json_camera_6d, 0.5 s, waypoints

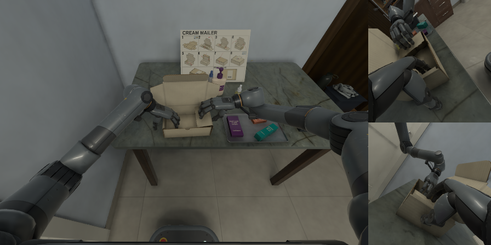R 108 -24 700, -53 57 63, -84 -33 -42, 46, tips 17 15 124, 26 78 125, 6 78 125, -15 78 121. L -88 21 718, -3 65 76, -99 10 -12, 85, tips 17 4 123, 28 -97 125, 6 -98 125, -17 -98 121. Base. Head 0 50. Camera 1332, 0 -65 -76
{"right": {"position": [0.108, -0.024, 0.700], "rotation": [0.032, 0.757, -0.653, -0.844, -0.329, -0.423], "gripper": 0.046, "thumb": [0.017, 0.015, 0.124], "index": [0.026, 0.078, 0.125], "middle": [0.006, 0.078, 0.125], "ring": [-0.015, 0.078, 0.121]}, "left": {"position": [-0.088, 0.021, 0.718], "rotation": [0.156, 0.750, -0.643, -0.987, 0.099, -0.124], "gripper": 0.085, "thumb": [0.017, 0.004, 0.123], "index": [0.028, -0.097, 0.125], "middle": [0.006, -0.098, 0.125], "ring": [-0.017, -0.098, 0.121]}, "base": [0.000, 0.000, 0.000], "head": [0.002, 0.871]}

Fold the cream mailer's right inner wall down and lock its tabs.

{"right": {"position": [0.106, -0.023, 0.703], "rotation": [0.032, 0.755, -0.655, -0.844, -0.331, -0.423], "gripper": 0.043, "thumb": [0.017, 0.017, 0.124], "index": [0.027, 0.077, 0.125], "middle": [0.006, 0.077, 0.124], "ring": [-0.016, 0.078, 0.121]}, "left": {"position": [-0.092, 0.030, 0.727], "rotation": [0.160, 0.737, -0.656, -0.985, 0.075, -0.156], "gripper": 0.085, "thumb": [0.017, 0.004, 0.123], "index": [0.028, -0.097, 0.125], "middle": [0.006, -0.097, 0.127], "ring": [-0.017, -0.098, 0.121]}, "base": [0.000, 0.000, 0.000], "head": [0.002, 0.869]}
